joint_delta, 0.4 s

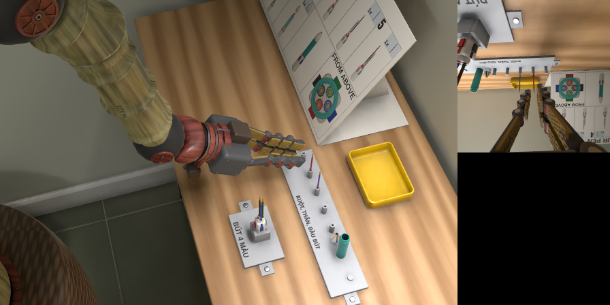R joints -44 4 70 93 32 -44 -8, 519 331 106, 78 24 -58, -30 95 0, 14. Torso joints 266. Base. Camera 453 -319 1127, -4 54 -84, 100 2 -3

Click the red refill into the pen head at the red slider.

R502523499477504496498500 B500500500
